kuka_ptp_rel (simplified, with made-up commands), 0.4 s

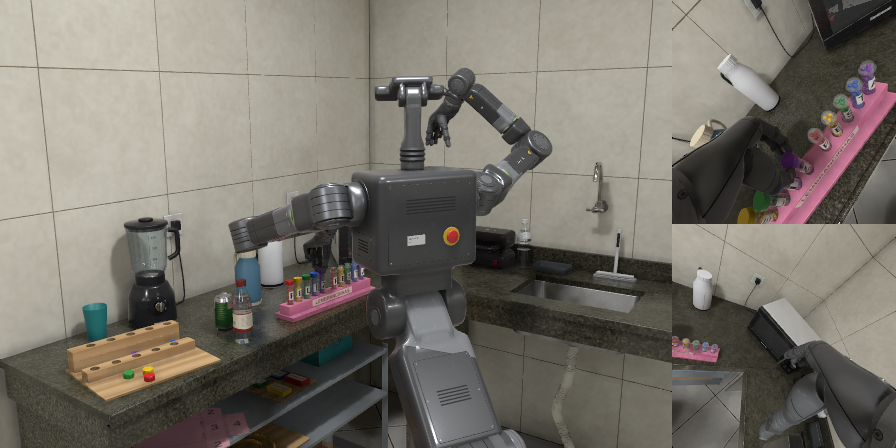R joints 126 64 -72 102 -88 106 -142, 392 -330 539, 0 0 -100, 100 0 0, 96, tips 15 -12 123, 21 106 124, 4 106 125, -13 107 122, -28 104 102. L joints 69 28 -81 107 33 -89 82, 483 62 132, 1 0 -100, -99 -10 -1, 20, tips 14 -29 124, 24 -64 125, 6 -63 124, -10 -43 56, -22 -42 51. Torso joints 330. Base. Camera -1383 804 681, 90 -39 -19, -40 -92 -1

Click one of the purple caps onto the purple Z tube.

R: PTP_REL {A1 0.01, A2 -0.05, A3 0.00, A4 0.01, A5 0.00, A6 0.02, A7 0.05}
L: PTP_REL {A1 -0.15, A2 0.06, A3 -0.04, A4 0.04, A5 -0.14, A6 0.08, A7 0.04}
L: GRIP(4.6)
